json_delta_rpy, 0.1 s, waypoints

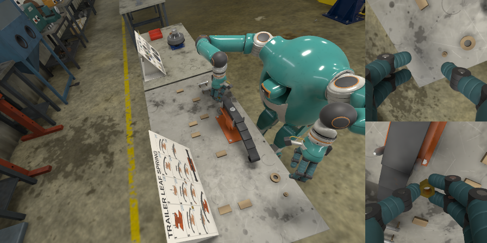R 391 -130 202, 0 -1 -100, 95 32 0, 7, tips 0 -14 145, 12 11 147, -12 10 147. L 388 372 254, 28 13 -95, -64 -71 -28, 35, tips 0 27 146, 12 -25 147, -12 -25 147. Base. Camera 748 468 864, -13 -63 -77, -91 38 -17

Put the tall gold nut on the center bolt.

{"right": {"position": {"x": -9.9, "y": 46.8, "z": 10.9}, "rotation": {"roll": 0.4, "pitch": -0.1, "yaw": 17.2}, "grip": 0.00, "thumb": {"thumb_x": 0.0, "thumb_y": 9.0, "thumb_z": -3.4}, "index": {"index_x": 0.0, "index_y": -7.0, "index_z": -2.8}, "middle": {"middle_x": 0.0, "middle_y": -6.9, "middle_z": -2.7}}, "left": {"position": {"x": 0.2, "y": -0.8, "z": 0.2}, "rotation": {"roll": 0.0, "pitch": -0.1, "yaw": 0.0}, "thumb": {"thumb_x": 0.0, "thumb_y": -0.6, "thumb_z": 0.0}, "index": {"index_x": 0.0, "index_y": 0.7, "index_z": 0.0}, "middle": {"middle_x": 0.0, "middle_y": 0.5, "middle_z": -0.1}}, "base": {"forward": 0.7, "left": -0.7, "turn_left": 0.0}}
